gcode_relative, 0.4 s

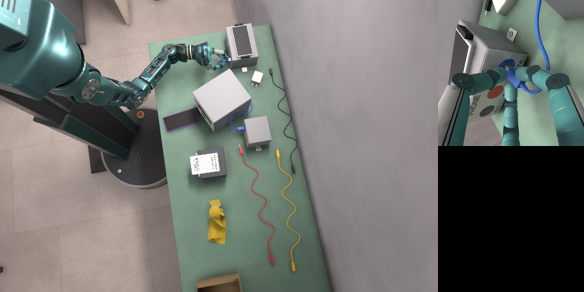R 417 419 55, 72 33 -61, -59 -16 -79, 14, tips 0 -15 152, 14 8 153, -13 8 152. Base. Camera 586 -197 1253, -6 19 -98, 96 29 0

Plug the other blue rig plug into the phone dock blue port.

G91 G1 X1.8 Y1.4 Z0.2 A0.0 B0.0 C0.0 S0.5
M100 (index) 0.0 -1.0 -0.7
